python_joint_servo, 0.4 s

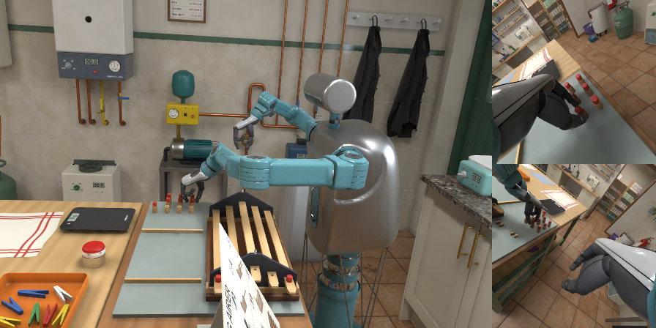R joints 97 82 -59 137 88 -77 51, 414 -268 1049, -2 17 -99, 99 14 0, 14, tips 15 27 125, 15 67 126, 7 43 74. L joints 103 18 -97 92 55 -69 90, 597 11 911, 1 -17 -98, -100 -7 1, 10, tips 15 -29 125, 15 -65 126, 7 -43 74. Torso joints 231. Base. Camera 448 1413 1516, -3 -95 -31, -100 1 6
right.servo_j([1.696, 1.439, -1.025, 2.387, 1.535, -1.348, 0.898])
right.gripper.move(0.014)
right.move_thumb(0.015, 0.027, 0.125)
right.move_index(0.015, 0.067, 0.126)
right.move_middle(0.007, 0.043, 0.074)
left.servo_j([1.798, 0.322, -1.701, 1.610, 0.961, -1.206, 1.574])
left.gripper.move(0.010)
left.move_thumb(0.015, -0.029, 0.125)
left.move_index(0.015, -0.065, 0.126)
left.move_middle(0.007, -0.043, 0.074)
torso.move(0.231)
base.move(0.000, 0.000, 0.000)

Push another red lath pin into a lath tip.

left.servo_j([1.801, 0.322, -1.699, 1.611, 0.965, -1.210, 1.571])
left.gripper.move(0.000)
left.move_thumb(0.017, -0.045, 0.121)
left.move_index(0.018, -0.050, 0.122)
left.move_middle(0.007, -0.043, 0.072)
